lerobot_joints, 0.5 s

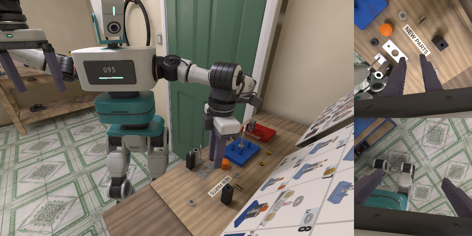R joints 132 44 -87 114 -48 105 -103, 304 -166 1158, 0 0 -100, 0 -100 0, 128. L joints 55 70 -38 108 84 -111 -46, 404 396 957, -1 0 -100, 98 21 -1, 30. Torso joints 342. Camera 784 307 1309, -88 -6 -48, -5 100 -2
{"right_j1.pos": 132.0, "right_j2.pos": 43.9, "right_j3.pos": -87.0, "right_j4.pos": 114.2, "right_j5.pos": -47.9, "right_j6.pos": 104.9, "right_j7.pos": -102.9, "right_grip.pos": 100, "left_j1.pos": 55.0, "left_j2.pos": 69.6, "left_j3.pos": -38.3, "left_j4.pos": 107.9, "left_j5.pos": 84.4, "left_j6.pos": -111.4, "left_j7.pos": -45.9, "left_grip.pos": 23, "t1.pos": 341.8}

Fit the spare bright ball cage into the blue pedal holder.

{"right_j1.pos": 132.1, "right_j2.pos": 43.9, "right_j3.pos": -87.0, "right_j4.pos": 114.2, "right_j5.pos": -47.8, "right_j6.pos": 104.9, "right_j7.pos": -102.8, "right_grip.pos": 100, "left_j1.pos": 62.0, "left_j2.pos": 54.8, "left_j3.pos": -53.8, "left_j4.pos": 97.6, "left_j5.pos": 75.8, "left_j6.pos": -104.1, "left_j7.pos": -36.4, "left_grip.pos": 23, "t1.pos": 341.6}
